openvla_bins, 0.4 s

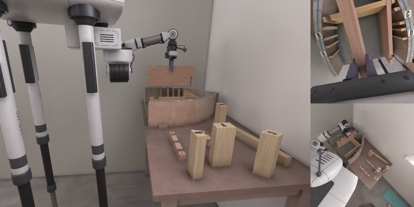R 108 -232 1126, -2 97 26, 11 26 -96, 18. Base. Camera 386, 2 -96 -27

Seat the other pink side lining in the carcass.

119 118 197 128 127 129 0 128 128 128
